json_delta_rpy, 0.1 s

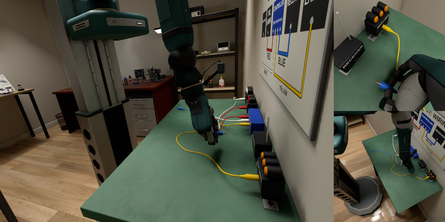R 552 -75 49, 18 54 -82, 25 -83 -49, 0, tips 18 38 105, 19 57 107, 7 45 63. Base. Camera 716 -506 298, -58 75 -33, 81 57 -12

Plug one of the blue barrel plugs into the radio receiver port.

{"arm": {"position": {"x": 12.9, "y": -0.7, "z": -4.8}, "rotation": {"roll": 0.5, "pitch": 0.5, "yaw": -0.5}}}
